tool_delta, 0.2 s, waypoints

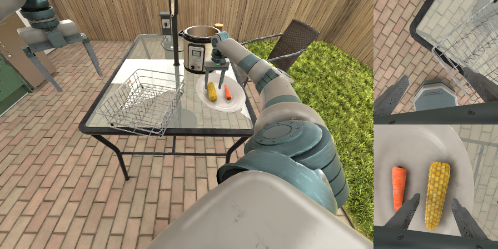R 162 529 769, -1 100 0, -100 -1 2, 73. L -378 289 460, 0 100 0, 72 0 70, 128. Camera 597, 0 76 65, 100 0 0

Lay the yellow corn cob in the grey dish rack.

R500500536501499500500 L500500500500500500500
